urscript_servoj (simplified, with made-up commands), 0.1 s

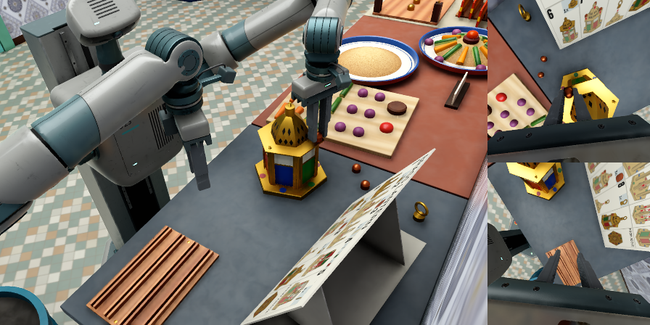R joints 124 29 -83 108 -54 102 23, 454 -98 240, 0 0 -100, 88 -47 0, 42. L joints 126 46 -103 112 -62 93 48, 508 239 150, 0 0 -100, -29 -96 0, 22. Torso joints 487. Base. Camera 939 -449 794, -53 52 -67, 75 66 -8
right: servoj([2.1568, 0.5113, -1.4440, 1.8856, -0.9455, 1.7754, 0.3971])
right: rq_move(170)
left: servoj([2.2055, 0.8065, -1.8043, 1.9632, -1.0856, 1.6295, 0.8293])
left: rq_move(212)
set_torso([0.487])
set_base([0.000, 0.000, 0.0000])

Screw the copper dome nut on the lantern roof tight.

right: servoj([2.1558, 0.5116, -1.4445, 1.8874, -0.9463, 1.7742, 0.3979])
left: servoj([2.2535, 0.7988, -1.8742, 1.9620, -1.0654, 1.5890, 1.2676])
left: rq_move(182)
set_base([0.000, 0.000, 0.0002])
